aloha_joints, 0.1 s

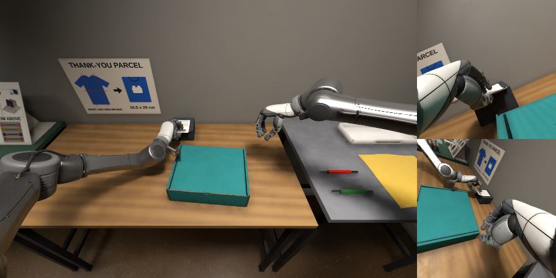R joints 67 72 -68 115 87 -43 15, 637 -208 1013, -7 13 -99, 71 70 5, 9, tips 16 38 134, 24 63 135, 6 63 135, -11 64 131. L joints 58 43 -90 71 -48 -40 150, 817 140 884, 68 -28 -68, -70 0 -71, 11, tips 17 -39 133, 25 -67 135, 7 -66 134, -11 -44 70. Torso joints 738. Base. Head 0 42. Camera 140 -1 1443, 74 0 -67, 0 -100 0
[1.009, 0.751, -1.571, 1.245, -0.844, -0.704, 2.621, 0.11, 0.017, -0.039, 0.133, 0.025, -0.067, 0.135, 0.007, -0.066, 0.134, -0.011, -0.044, 0.070, 1.174, 1.261, -1.195, 2.005, 1.514, -0.744, 0.269, 0.08, 0.016, 0.038, 0.134, 0.024, 0.063, 0.135, 0.006, 0.063, 0.135, -0.011, 0.064, 0.131, 0.738, 0.000, 0.000, 0.000, -0.002, 0.732]

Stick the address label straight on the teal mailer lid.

[1.010, 0.751, -1.570, 1.246, -0.843, -0.705, 2.619, 0.11, 0.017, -0.037, 0.134, 0.025, -0.068, 0.136, 0.007, -0.067, 0.135, -0.010, -0.044, 0.071, 1.174, 1.261, -1.195, 2.005, 1.514, -0.744, 0.269, 0.09, 0.017, 0.038, 0.134, 0.024, 0.063, 0.135, 0.006, 0.063, 0.135, -0.011, 0.064, 0.131, 0.738, 0.000, 0.000, 0.000, -0.001, 0.733]
